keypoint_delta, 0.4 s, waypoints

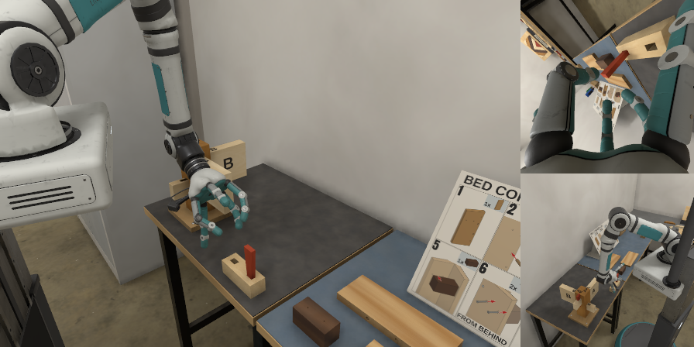R -88 482 714, 50 58 -64, 80 -1 61, 50, tips 0 -33 147, 112 -37 130, 20 27 147, -20 27 146, -112 -37 130. Base. Camera 1434, -2 44 90, 100 4 0

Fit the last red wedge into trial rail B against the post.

R513509491498499497504499504t500500500i502500498m500500500r500500500l500500500 B500500500
